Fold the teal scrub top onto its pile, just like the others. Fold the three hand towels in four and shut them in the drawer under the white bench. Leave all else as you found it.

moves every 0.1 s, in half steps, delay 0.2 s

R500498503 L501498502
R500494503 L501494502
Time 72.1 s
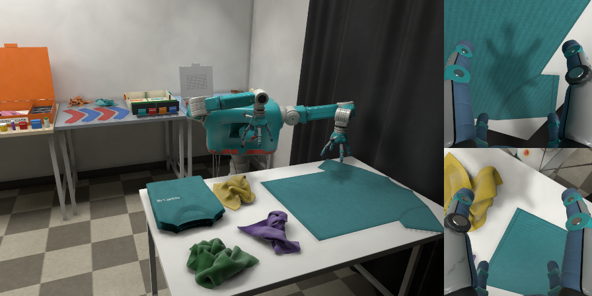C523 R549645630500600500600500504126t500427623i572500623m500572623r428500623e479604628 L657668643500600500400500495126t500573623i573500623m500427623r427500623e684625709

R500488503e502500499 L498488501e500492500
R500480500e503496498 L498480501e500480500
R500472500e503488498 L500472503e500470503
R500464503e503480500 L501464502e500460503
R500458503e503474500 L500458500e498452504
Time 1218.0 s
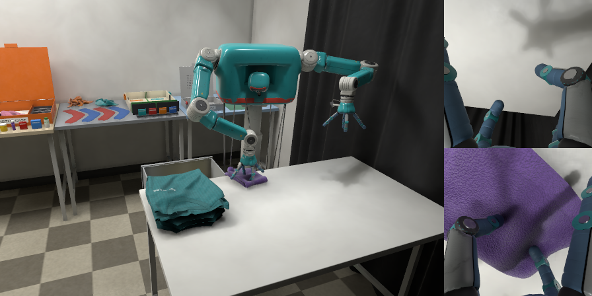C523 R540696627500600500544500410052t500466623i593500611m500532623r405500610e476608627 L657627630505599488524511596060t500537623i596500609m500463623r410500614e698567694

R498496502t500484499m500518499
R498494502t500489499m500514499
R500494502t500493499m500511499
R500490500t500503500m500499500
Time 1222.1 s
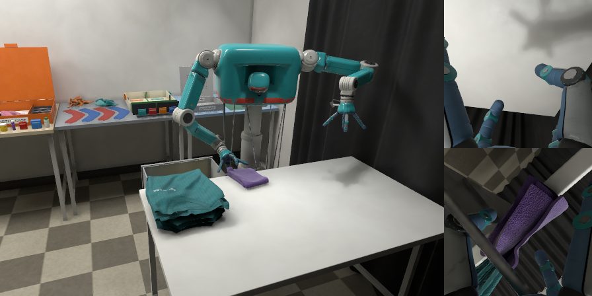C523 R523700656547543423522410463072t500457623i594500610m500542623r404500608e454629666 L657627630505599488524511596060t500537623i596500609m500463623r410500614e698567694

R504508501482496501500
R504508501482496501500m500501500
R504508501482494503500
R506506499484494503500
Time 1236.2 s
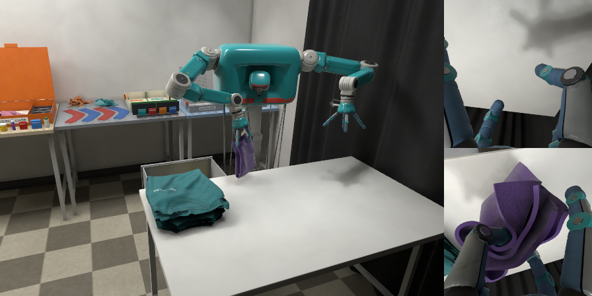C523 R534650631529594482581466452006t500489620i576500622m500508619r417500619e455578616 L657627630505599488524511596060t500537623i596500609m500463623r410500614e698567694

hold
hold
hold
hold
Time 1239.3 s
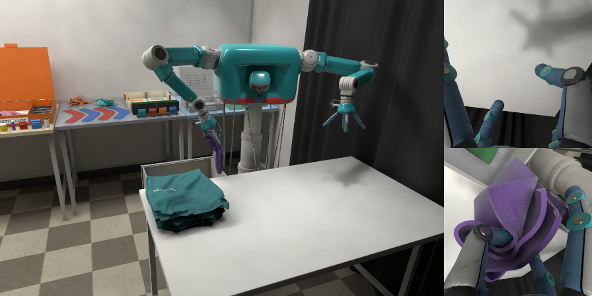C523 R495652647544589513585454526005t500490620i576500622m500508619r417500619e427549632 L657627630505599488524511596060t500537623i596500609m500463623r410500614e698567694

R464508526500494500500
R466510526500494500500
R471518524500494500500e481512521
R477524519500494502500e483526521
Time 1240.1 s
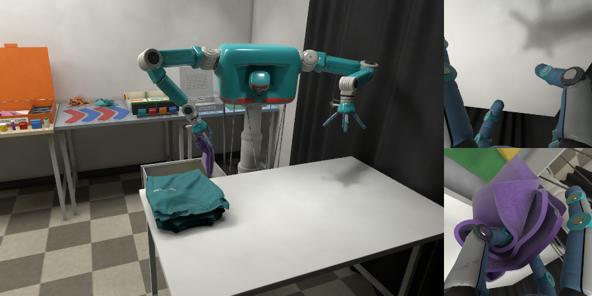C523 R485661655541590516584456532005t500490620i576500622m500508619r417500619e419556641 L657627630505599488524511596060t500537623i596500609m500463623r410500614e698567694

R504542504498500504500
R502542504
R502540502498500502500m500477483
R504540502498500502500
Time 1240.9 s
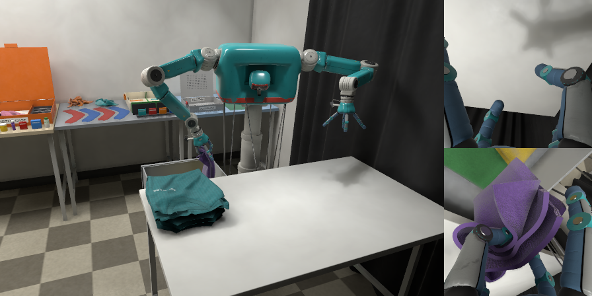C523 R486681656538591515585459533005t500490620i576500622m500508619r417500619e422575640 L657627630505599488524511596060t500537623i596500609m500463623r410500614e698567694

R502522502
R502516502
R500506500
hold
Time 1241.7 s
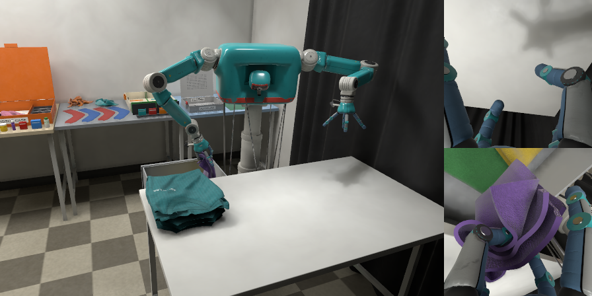C523 R487687657538591515585459533005t500490620i576500622m500508619r417500619e424580640 L657627630505599488524511596060t500537623i596500609m500463623r410500614e698567694

E461510
E434516
E424519
E437516
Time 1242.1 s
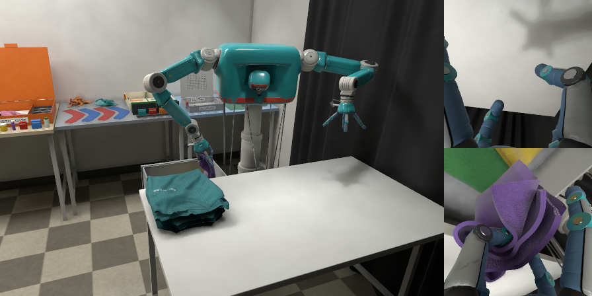C523 R487687657538591515585459533005t500490620i576500622m500508619r417500619e424580640 L657627630505599488524511596060t500537623i596500609m500463623r410500614e698567694

hold
hold
hold
hold
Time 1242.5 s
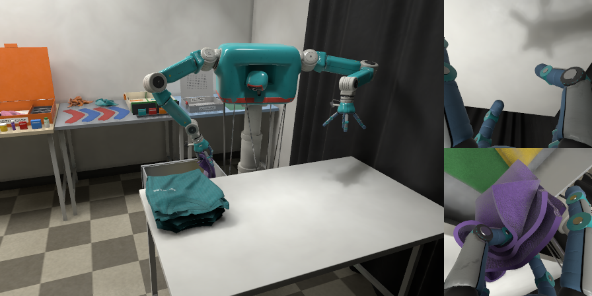C523 R487687657538591515585459533005t500490620i576500622m500508619r417500619e424580640 L657627630505599488524511596060t500537623i596500609m500463623r410500614e698567694

hold
hold
hold
R503498501
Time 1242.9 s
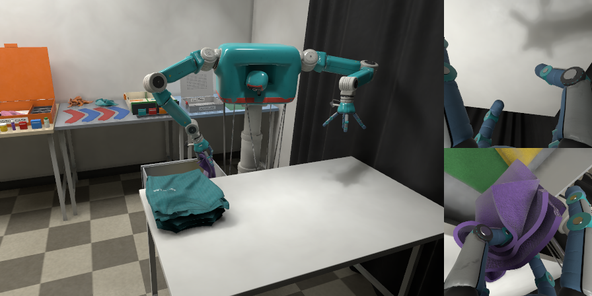C523 R487687657538591515585459533005t500490620i576500622m500508619r417500619e424580640 L657627630505599488524511596060t500537623i596500609m500463623r410500614e698567694

R508500503
R513502505
R518506507
R521508508
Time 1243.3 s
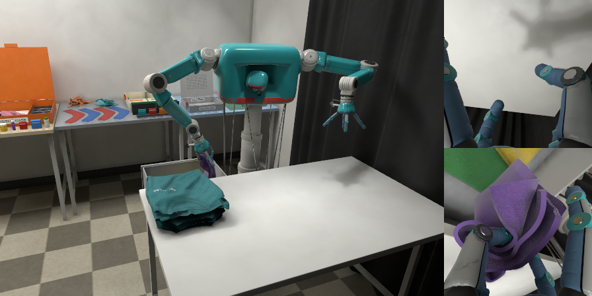C523 R488687657538591515585459533005t500490620i576500622m500508619r417500619e424581640 L657627630505599488524511596060t500537623i596500609m500463623r410500614e698567694

R523512508
R520516506
R515520504
R507524501
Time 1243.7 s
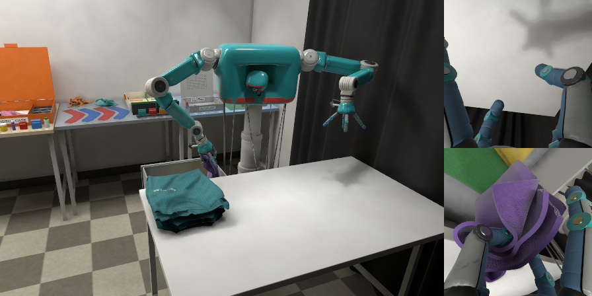C523 R493690658538591515585459533005t500490620i576500622m500508619r417500619e426587641 L657627630505599488524511596060t500537623i596500609m500463623r410500614e698567694

R502526499501500497500
R496524500500500496500
R490522498500500496500
R482516495502498495500
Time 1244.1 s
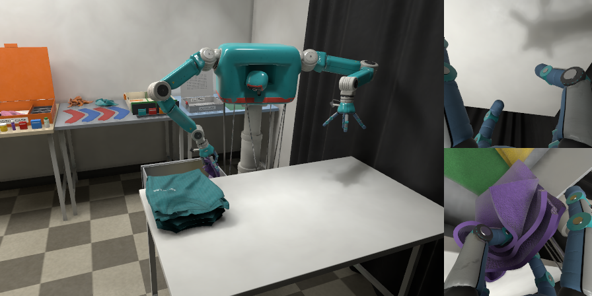C523 R493696658540591515585458532005t500490620i576500622m500508619r417500619e429591641 L657627630505599488524511596060t500537623i596500609m500463623r410500614e698567694

R476510491
R474506490501500497500
R474506490500500496500
R474508491502500495500
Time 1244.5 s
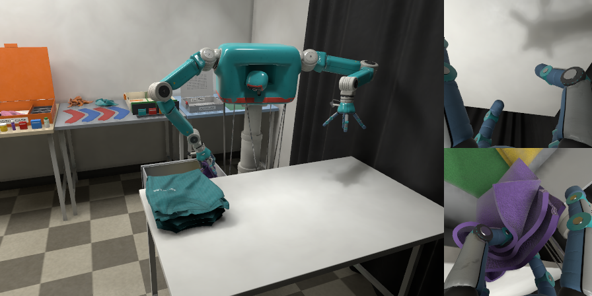C523 R489699657542589516583455532005t500490620i576500622m500508619r417500619e430590639 L657627630505599488524511596060t500537623i596500609m500463623r410500614e698567694

R474510491
R476510491500500496500
R477512492502500495500
R477514492502500495500
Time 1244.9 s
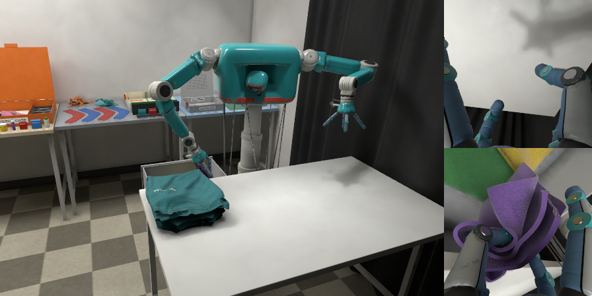C523 R483702654546587517581451531005t500490620i576500622m500508619r417500619e431589637 L657627630505599488524511596060t500537623i596500609m500463623r410500614e698567694

R476514491502500495500
R477516492502500495500
R479516492502498495500
R480516494502498495500
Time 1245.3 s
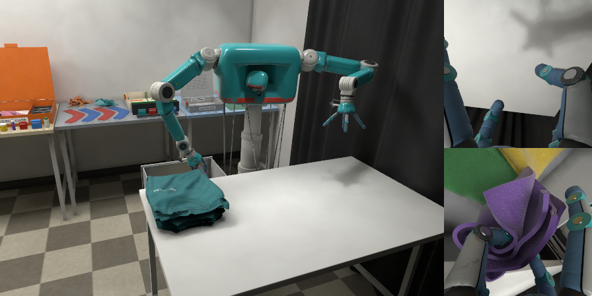C523 R479705653549585519580448530005t500490620i576500622m500508619r417500619e434590635 L657627630505599488524511596060t500537623i596500609m500463623r410500614e698567694

R478514490502500495500m500476482
R479516492502500495500
R479518492501500493500
R482518493501500493500
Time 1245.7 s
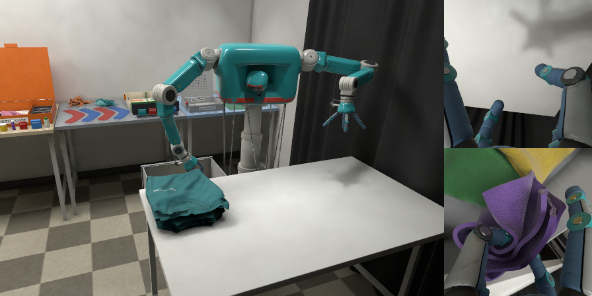C523 R474710650553582521577443530005t500490620i576500622m500508619r417500619e437593635 L657627630505599488524511596060t500537623i596500609m500463623r410500614e698567694

R482518493501500493500e503524512
R482518493501500493500e502526514
R482518493504500494500e505528517
R485516491502500495500
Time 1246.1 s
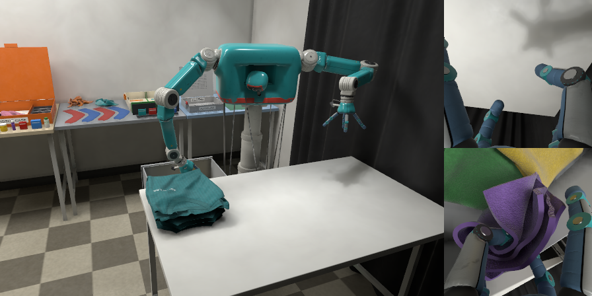C523 R471713649557580522574439529005t500490620i576500622m500508619r417500619e438599637 L657627630505599488524511596060t500537623i596500609m500463623r410500614e698567694

R487514495502500495500
R489510496500500496500
R492506497501500497500e499514513
R497502499
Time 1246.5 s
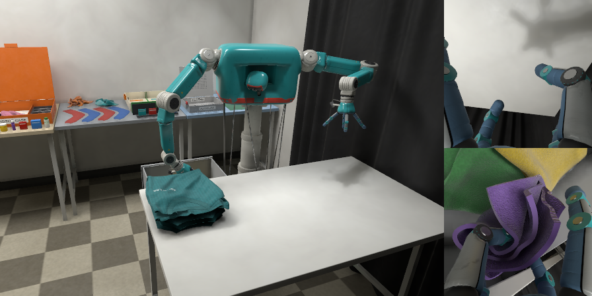C523 R467717647560577523572436528005t500490620i576500622m500509619r417500619e440603640 L657627630505599488524511596060t500537623i596500609m500463623r410500614e698567694

hold
hold
hold
hold
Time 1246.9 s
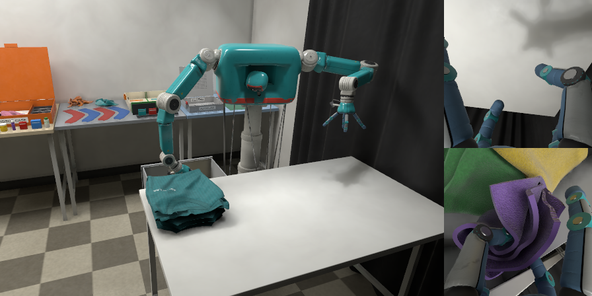C523 R467717647560577523572436527005t500490620i576500622m500509619r417500619e439604641 L657627630505599488524511596060t500537623i596500609m500463623r410500614e698567694

L499502503e498514501
Re493500494 L499510503e499522503
Re487498490 L501518502e499526503
R498496501e483498490 L500522500e500530500
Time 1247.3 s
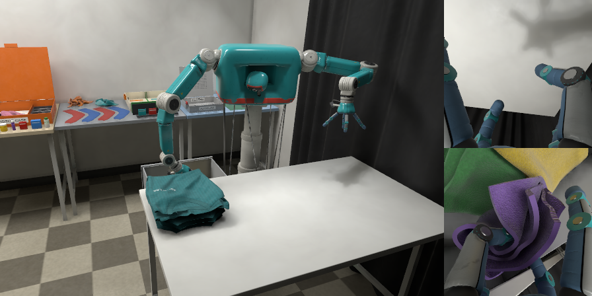C523 R467717647560577523572436527005t500490620i576500622m500509619r417500619e439604640 L657628630505599488524511596060t500537623i596500609m500463623r410500614e698569694

Re482498488 L498528501e500536500
Re482498488 L498532501e500540500
Re480500489 L501536502e500542500
Re480500489 L501538502e501544502
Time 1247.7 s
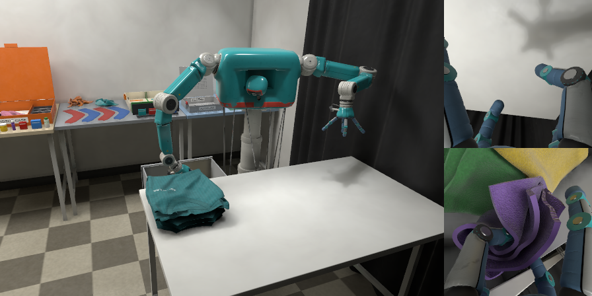C523 R467717647560577523572436527005t500490620i576500622m500509619r417500619e435604638 L657635630505599488524511596060t500537623i596500609m500463623r410500614e698577694

R498496501e481500491 L501538502e501546502
Re483500492 L498536501e500544500
Re486502493 L500536500e500542500
Re487504495 L500534500e500538500
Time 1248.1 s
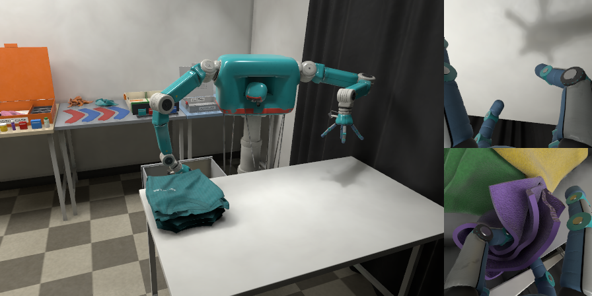C523 R467717647560577523572436527005t500490620i576500622m500509619r417500619e431604636 L657643630505599488524511596060t500537623i596500609m500463623r410500614e698586695

Re489504496 L501528502e501534502
Re492504497 L499522503e501528502
R500500500e495504498 L499516503e500522500
L500510500e500514500
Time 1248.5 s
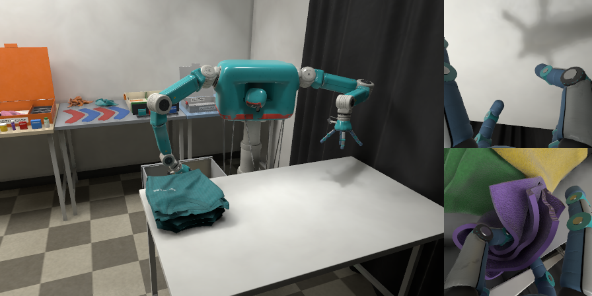C523 R467717647560577523572436527005t500490620i576500622m500509619r417500619e428604635 L657651630505599488524511596060t500537623i596500609m500463623r410500614e698594695

Le500506500
hold
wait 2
R498500501502500499500
R496504500504500498500
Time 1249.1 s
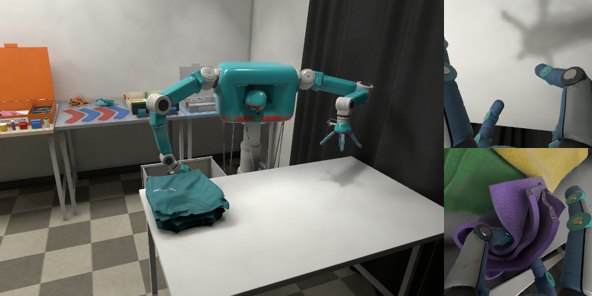C523 R467717647560577523571436527005t500490620i576500622m500509619r417500619e428604635 L657652630505599488524511596060t500537623i596500609m500463623r410500614e698595695

R493508499506500498500e503514503
R490512498506498499500e504518505
R488514497508500499500e511524500
R485518496510500498500t500517489e513528501
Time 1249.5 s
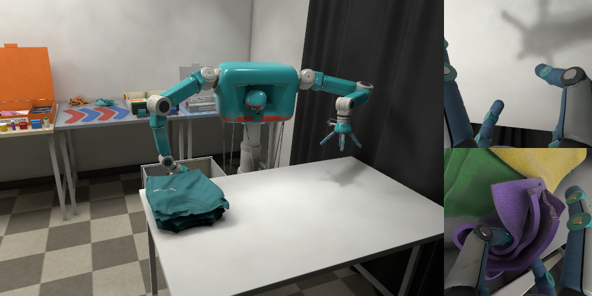C523 R466719647561575526571434525005t500490620i576500622m500509619r417500619e429607635 L657652630505599488524511596060t500537623i596500609m500463623r410500614e698595695

R485520496512500497500e511532506
R487518495512500497500
R487518495509500496500
R487518495507500497500
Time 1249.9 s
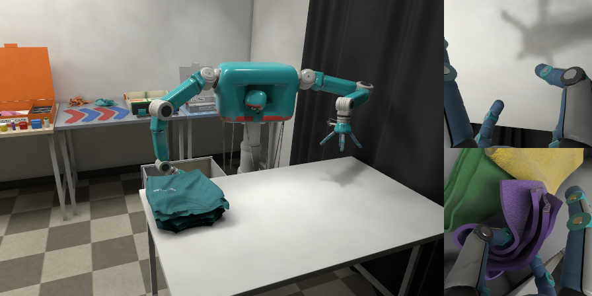C523 R463724646562571532570431519005t500490620i576500622m500509619r417500619e432613636 L657652630505599488524511596060t500537623i596500609m500463623r410500614e698595695

R489520494504502494500e507538521
R489520494500502491500e503540527
R487520495499500492500m500475481e507542525
R491518493496500491500e514540522
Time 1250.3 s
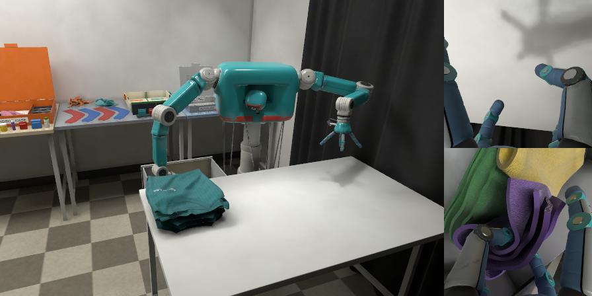C523 R460728644566567534567427516005t500490620i576500622m500509620r417500619e434621639 L657652630505599488524511596060t500537623i596500609m500463623r410500614e698595695

R493518494494502492500
R496516495493502494500
R498512496494500496500
R498506496
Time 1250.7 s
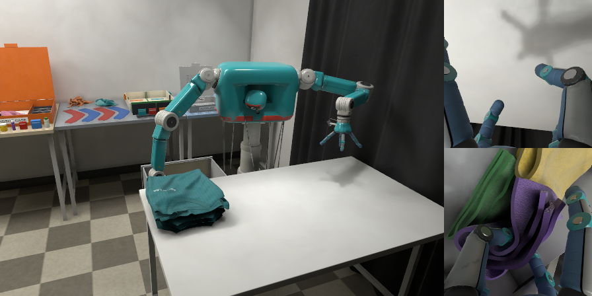C523 R459732643569565532562424518005t500490620i576500622m500509620r417500619e436629644 L657652630505599488524511596060t500537623i596500609m500463623r410500614e698595695

R500502500499500498500
hold
hold
R498498501
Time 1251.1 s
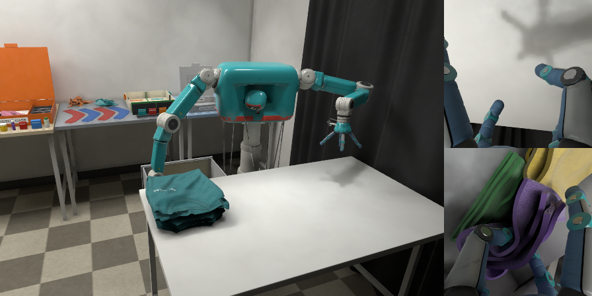C523 R458733642570564531561423519005t500490620i576500622m500509620r417500619e437631645 L657652630505599488524511596060t500537623i596500609m500463623r410500614e698595695

R497498499t500511493i505500497m500482488r496500497
Rt500498500i512500493m500499499r493500495
R497496499t500491503i519500487m500509503r488500491
Rt500485503i516500489m500517503
Rt500490502i511500492m500514503
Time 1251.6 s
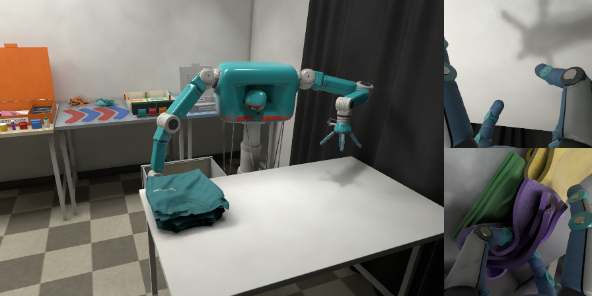C523 R458733642570564531561423519011t500486621i585500616m500511620r413500616e437631645 L657652630505599488524511596060t500537623i596500609m500463623r410500614e698595695

R498498501t500491501i504500497m500512502r495500495
R496496500t500497500i502500499m500505501
Rm500502500
Rr498500498
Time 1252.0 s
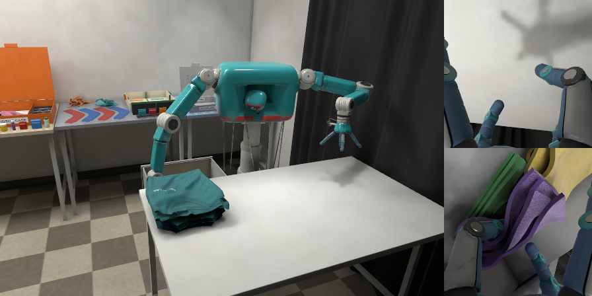C523 R458733642570564531561423519038t500474623i596500609m500526623r406500611e437631645 L657652630505599488524511596060t500537623i596500609m500463623r410500614e698595695

R496498500497500503500r498500498
R493498499496500506500i501500499r498500498
R489500496493500509500
R487500495493498514500r498500498
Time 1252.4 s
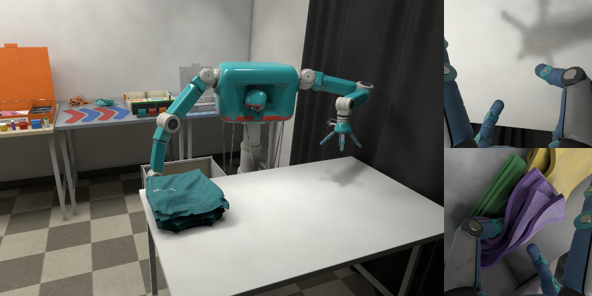C523 R456733642569566530563425520038t500474623i595500610m500526623r408500612e436630644 L657652630505599488524511596060t500537623i596500609m500463623r410500614e698595695

R481500495490498517500r498500498
R480500494489500520500r498500498
R478500494487500521500r498500498
R480500494486500523500
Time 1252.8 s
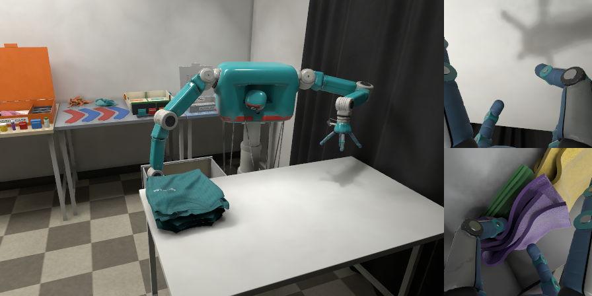C523 R453734640562574526570433525038t500474623i595500610m500526623r409500613e433624642 L657652630505599488524511596060t500537623i596500609m500463623r410500614e698595695

R480498494488500523500
R478498494488500523500r496500497
R477498497490500522500
R479496496492500521500
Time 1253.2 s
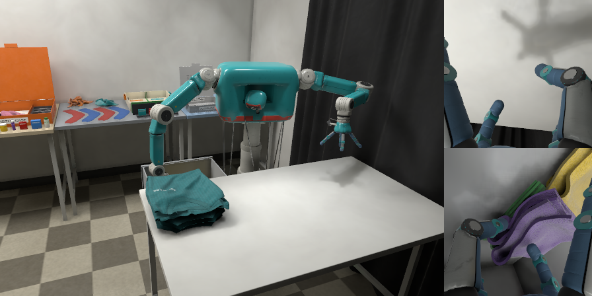C523 R448734638548586519580448530038t500474623i595500610m500526623r410500614e429617641 L657652630505599488524511596060t500537623i596500609m500463623r410500614e698595695

R481492497493500518500r497500497
R486488502494500516500r497500497
R489482505496500511500r497500497
R492478508r498500498
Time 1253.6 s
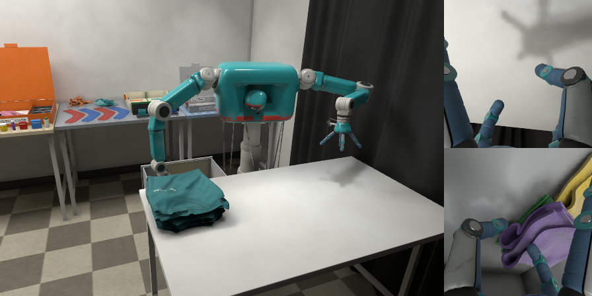C523 R443733638534593513587464533038t500474623i595500610m500526623r407500612e427612639 L657652630505599488524511596060t500537623i596500609m500463623r410500614e698595695

R492476508499500503500
R495476509
R495476509499500503500r496500496
R496476511501502502500
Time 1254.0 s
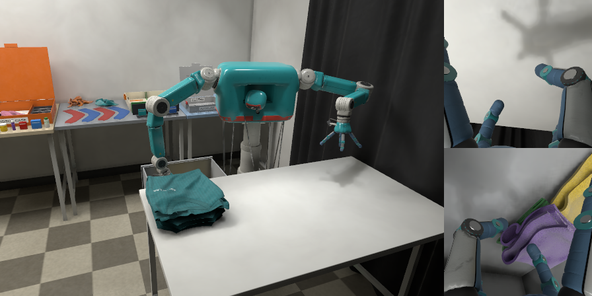C523 R442730639531594511588467534038t500474623i595500610m500526623r408500612e425606639 L657652630505599488524511596060t500537623i596500609m500463623r410500614e698595695

R496476511501504502500
R498476510500506500500
R496476511
R498478510498504501500
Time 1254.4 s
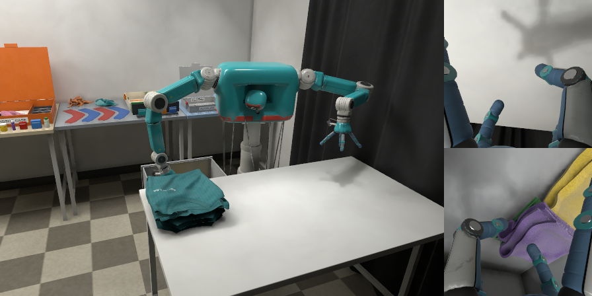C523 R441725641530595511589468532038t500474623i595500610m500526623r408500612e423601640 L657652630505599488524511596060t500537623i596500609m500463623r410500614e698595695

R498478510498504501500
R498476512500506500500
R498478510
R498482510501504502500
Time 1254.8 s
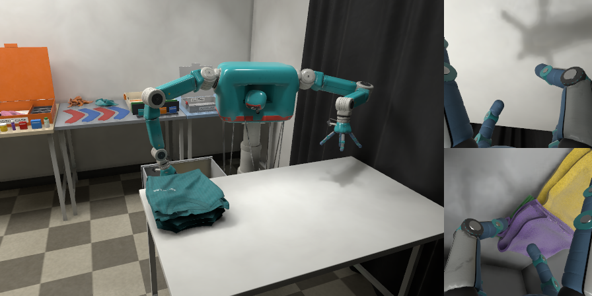C523 R441720643530595509590468529038t500474623i595500610m500526623r408500612e420597642 L657652630505599488524511596060t500537623i596500609m500463623r410500614e698595695

R497486508
R498490505500502500500
R499494503
hold
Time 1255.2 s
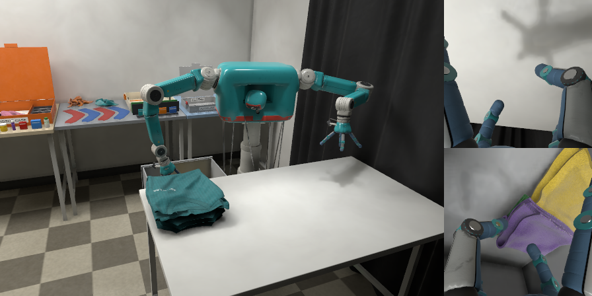C523 R440717645530595509591469527038t500474623i595500610m500526623r408500612e419594643 L657652630505599488524511596060t500537623i596500609m500463623r410500614e698595695

hold
R501490502498502501500t500496500m500504500
R500480504t500494500m500506500
R497468508498504501500
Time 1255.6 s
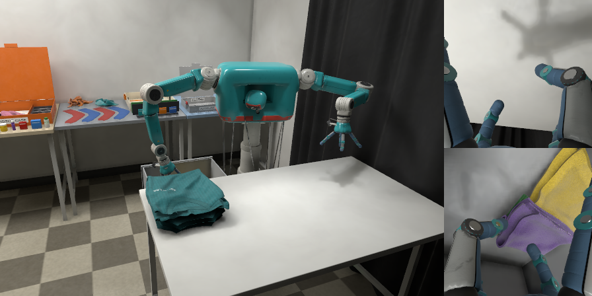C523 R440717645530595509591469526038t500474623i595500610m500526623r408500612e418593643 L657652630505599488524511596060t500537623i596500609m500463623r410500614e698595695

R496462511498508501500
R494454516496510500500
R492450521496510500500t500496500m500504500
R491450524494512501500t500495500m500505500
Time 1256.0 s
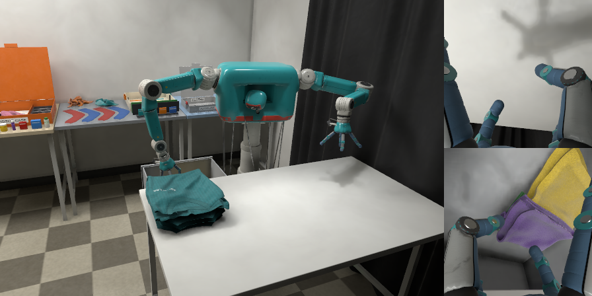C523 R440710647530595506593470523049t500468623i595500610m500531623r408500612e415586647 L657652630505599488524511596060t500537623i596500609m500463623r410500614e698595695

R491454530491516500500
R490460533491518500500m500503500
R490466533492518497500
R492474527494516496500
